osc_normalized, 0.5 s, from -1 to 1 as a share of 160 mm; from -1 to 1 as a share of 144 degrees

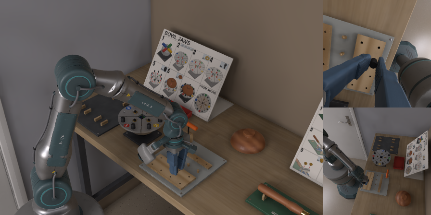R 201 -405 63, 0 -1 -100, -75 67 -1, 16. Base. Camera -977 -443 1202, 81 6 -59, 6 -100 -1

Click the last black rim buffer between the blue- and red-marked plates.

[0.527, 0.404, 0.231, 0.000, 0.000, 0.000, 1.00, 0.000, 0.000, 0.000]
